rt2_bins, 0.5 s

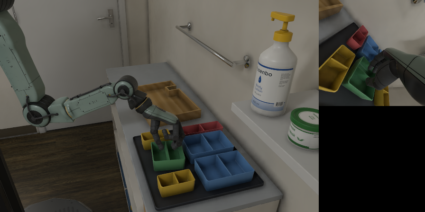R 547 -272 76, -4 -32 -95, 96 -28 5, 26, tips 20 34 148, 31 79 150, 8 79 149, -13 48 79. Base. Camera 226 -994 686, 33 81 -49, 92 -38 -1

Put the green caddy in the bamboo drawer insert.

0 128 128 106 128 127 128 197 128 128 128 128 128 128 128 128 128 128 128 128 128 128 128
